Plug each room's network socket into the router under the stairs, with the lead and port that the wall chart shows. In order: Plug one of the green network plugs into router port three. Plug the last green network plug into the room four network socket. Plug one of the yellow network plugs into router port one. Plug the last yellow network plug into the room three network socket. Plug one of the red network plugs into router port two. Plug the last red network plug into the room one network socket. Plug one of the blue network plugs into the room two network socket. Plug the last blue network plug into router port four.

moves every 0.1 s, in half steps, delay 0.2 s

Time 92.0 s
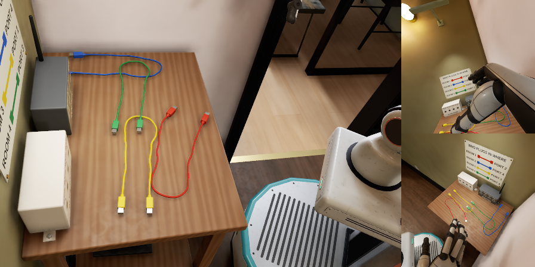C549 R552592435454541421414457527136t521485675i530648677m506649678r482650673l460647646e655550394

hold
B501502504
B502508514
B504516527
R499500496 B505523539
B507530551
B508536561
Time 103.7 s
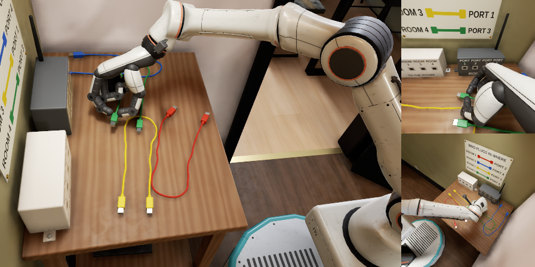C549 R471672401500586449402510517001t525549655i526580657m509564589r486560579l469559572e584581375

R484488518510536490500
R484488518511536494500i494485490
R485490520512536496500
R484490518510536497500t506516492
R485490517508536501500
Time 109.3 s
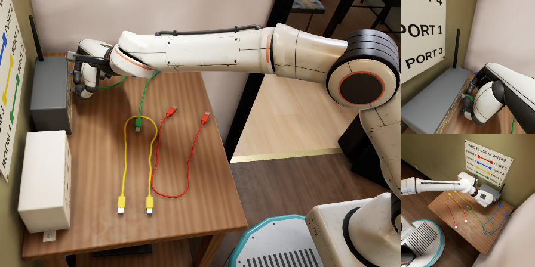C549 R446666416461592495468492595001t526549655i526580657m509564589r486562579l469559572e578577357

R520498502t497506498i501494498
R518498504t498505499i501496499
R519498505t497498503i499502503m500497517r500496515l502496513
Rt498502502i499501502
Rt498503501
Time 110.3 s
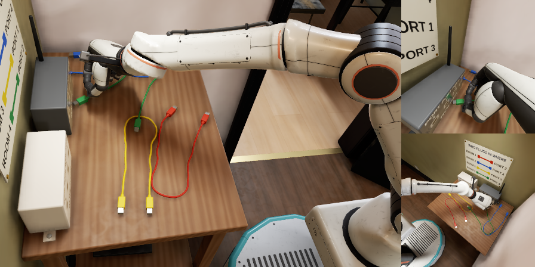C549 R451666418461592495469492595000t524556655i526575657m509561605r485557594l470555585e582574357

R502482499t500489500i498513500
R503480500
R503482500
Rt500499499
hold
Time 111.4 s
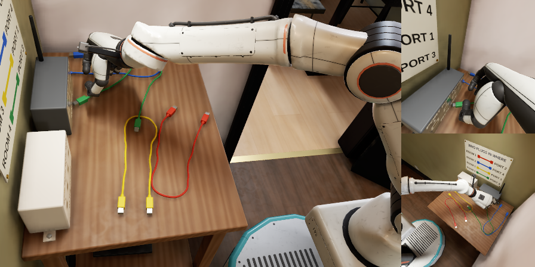C549 R451661418461592495468492594017t524539654i524593657m509562605r485557594l469555585e583573356

R501498502498482484500
R502498503493476485500
R501500502489472489500
R505500503485470497500
R507504505482470509500
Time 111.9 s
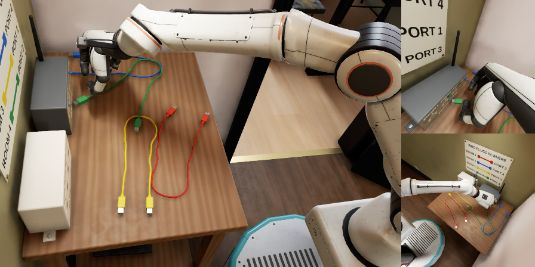C549 R452662418473595487453499588017t524539654i524593657m509562605r485557594l469555585e581575359

R505508506482474516500
R504514505485480520500
R498528501488486520500
R493542501488488517500
R490548500490492513500
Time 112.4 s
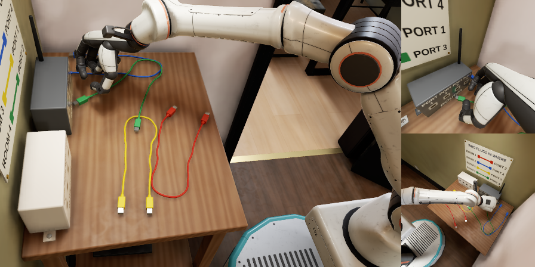C549 R452664418470590467433505574017t524539654i524593657m509562605r485557594l470555585e583577367

R489546499495496509500
R493534498498498507500
R496520498498498504500
R500506500
hold
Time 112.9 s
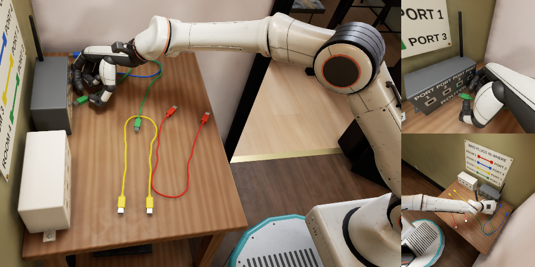C549 R449676418465585460428503569017t524539654i524593657m509562605r485557594l470555585e580583372

hold
hold
hold
R500510497t500506500i500495500
R503518498500502503500
R503516498i501495500
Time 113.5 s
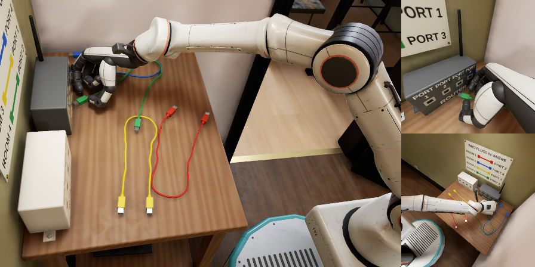C549 R448676418465584460428503569016t524540654i524593657m509562605r485557594l470555585e579584372

R502504499i501495500
R502500499500500500500i501495500
Rt500501500i500495500
Rt500503500i500495500
Rt500504500i500495500
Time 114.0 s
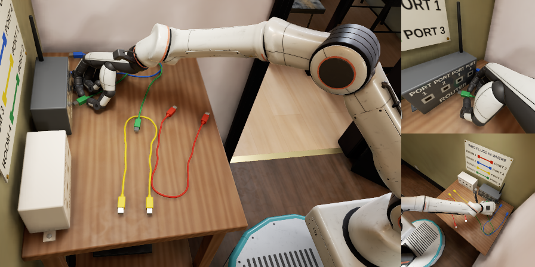C549 R448680417464584460428503570006t524546654i526584657m509561605r485557594l470555585e579585373

Rt500504500i501495500
Rt500502499i500497498
Rt501508496i502492495m500500497r500500497l501501497
Rt502513494i503487492m500499495r500500496l501501496
R502496499t501508496i502492495r500500496
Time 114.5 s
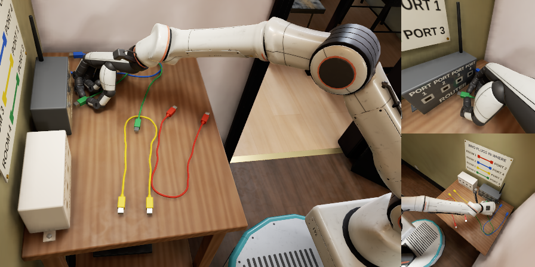C549 R449680418464584460428503570002t524548655i526581657m509561605r485557594l470555585e579585373

Rt501505498i501494497m500500495r500500496l501501496
Ri500494497m500500495r500501496
Rr500501496l501501497
Rm500500496r500501496l500501497
Rm500500496r500501496l500501497
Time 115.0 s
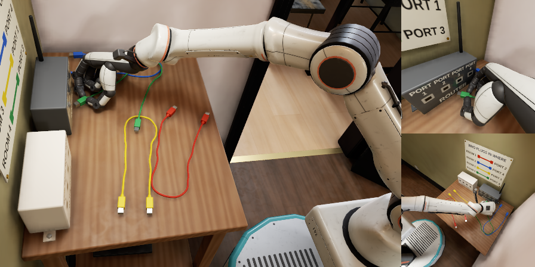C549 R448680417464584460428503570001t525549654i526581656m509561596r486558587l470557578e579585373

hold
Rm500501497r500501496l500501497
hold
Rm500502498r500501497l500501497
hold
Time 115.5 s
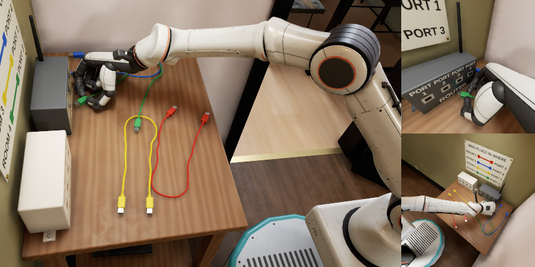C549 R448680418464584460428503570001t525549654i526581656m509562592r486559582l469559574e579585373

Rm500502498r499502499
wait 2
Rt500503499i500497499
Rt500501500i500499500m500499501r501499500
Rt500499500i500501500
Rt500498500i500502500
Rt500497499i500502499
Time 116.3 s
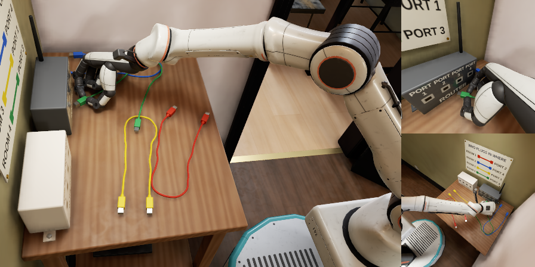C549 R448680418464584460428503570003t525548654i526581657m509564589r486561580l469559572e579585373

Ri499503499
Rt500492501i499510500m500499506r500498505l501497503
Rt500494501m500498510r499498505l501497508
Rt500496501i499507500m500498510r500496506l500498506
Rm499500508r500499508l500499503
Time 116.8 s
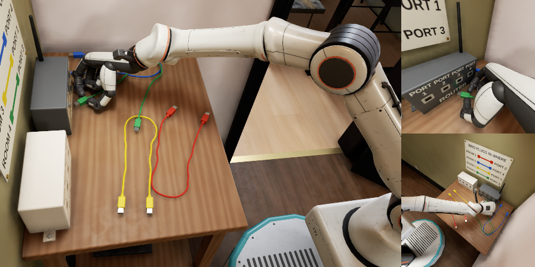C549 R448680418464584460428503570009t525544653i525586656m509563591r487559581l469559572e579585373

Rm499501506l500500504
Rl500501504
R502494499r499500503l500501504
R502488499l501500502
R502484499m500500501r500500502
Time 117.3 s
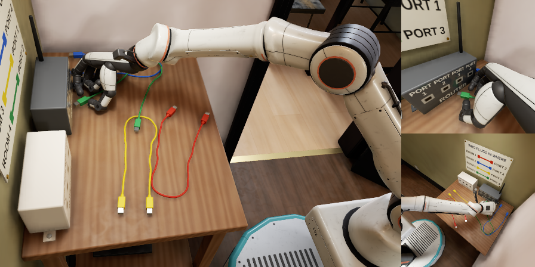C549 R448680418464584460428503570016t524540654i524593656m509562604r486557591l469556581e579585373

R504482499l501499501
R504488499
Rl500499501
hold
R500496497
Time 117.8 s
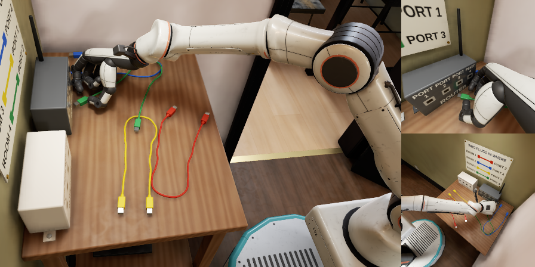C549 R449677418464584460428502570016t524540654i524594656m509562605r486557594l470556584e579584372

hold
hold
hold
R503506498500496500500t500505500i501495500
R503516495500492500500
R503516495500494500500
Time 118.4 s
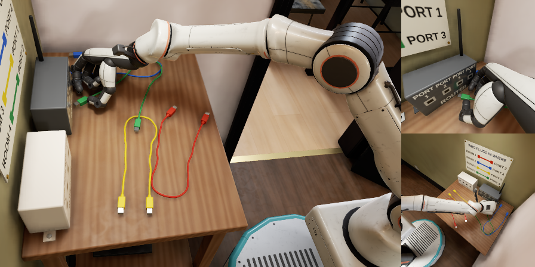C549 R448677417464584460428503570016t524540654i524594656m509562605r486557594l469555584e579584372

Rt500502500i500495500
R503498498i500495500
R502498499t500501500i500495500
Rt500503500i501495500
Rt500504500i501495500
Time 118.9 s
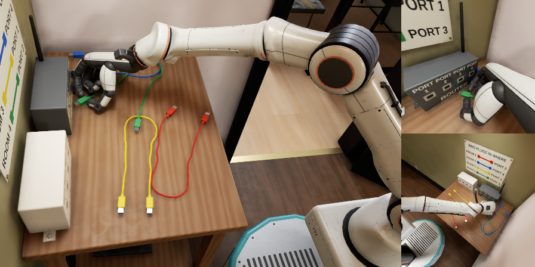C549 R449680417465584458426503567008t525545654i525587657m509562605r486557594l469555584e579585373

Ri501495500
Rt500499500i500499500
Rt500504498i500495497m500500498r500501498l501500499
Rt501511495i501489494m500500495r500500496l501501496
Rt502516492i503485491r500500496
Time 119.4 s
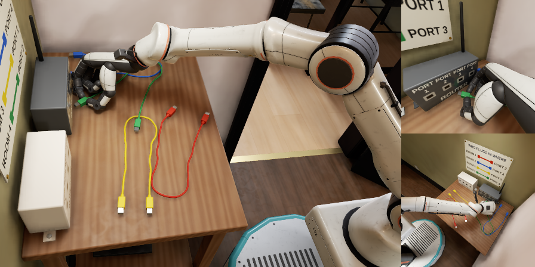C549 R449680417465584458426503567003t524548655i526582657m509562605r486557594l469555584e578586373

Rt502513494i503488493m500500495r500500496l501501496
Rt501509497i502491496m500500496r500500496l501501496
Rt500506498i500493497m500500496r499500496
Rt501506498m500500496r499501496l500501497
Rm500500496r500501496l500501497
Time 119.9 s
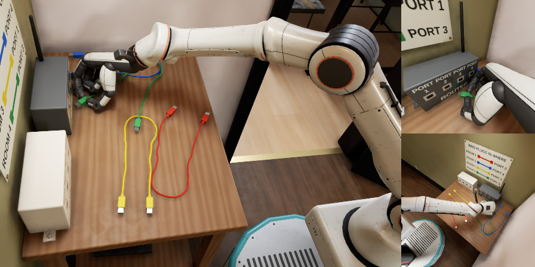C549 R449680417465584458426503567001t525549654i527581656m509562598r486557588l470557579e578586373

Rm500500496r500501496l500501497
Rm500500496r500501496l500501497
hold
Rm500501497r499502498l500501498
hold
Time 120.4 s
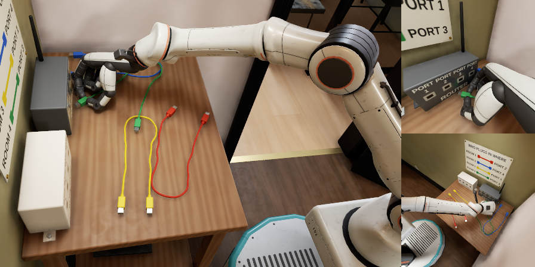C549 R449680417465584458426503567001t525549654i526581656m509562592r486558582l469558574e578586373

hold
Rt501503499i501496498
Rt500501500i500499500m500499501r500499500l500500501
Rt500499500i500501500
Rt500498500i500502500
Rt500498500i500502500
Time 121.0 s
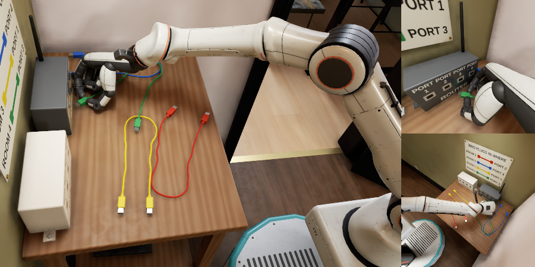C549 R449680417465584458426503567002t525548654i526581657m509562590r486559580l469559573e578586373

Rt500497500i500503500
Rt500492500i499509499m500500506r500500504l500499502
Ri499510499m500499509r500499505l502496505
Rt500496500i499507500m500500509l501498504
Rm500500509r500499508l501498507
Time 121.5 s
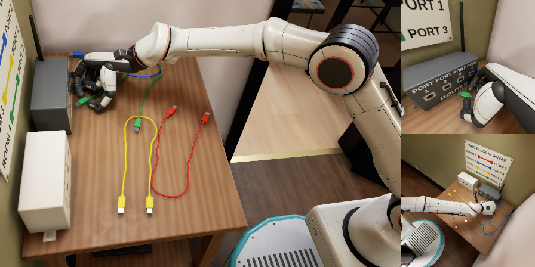C549 R449680417465584458426503567012t524542654i525589656m509562593r486558582l468559574e578586373

Rm500501506
Rm500501504r500500506l501499506
R503494498i499501500m500501502r500500503
R503490498r500500502
R502484499m500500501
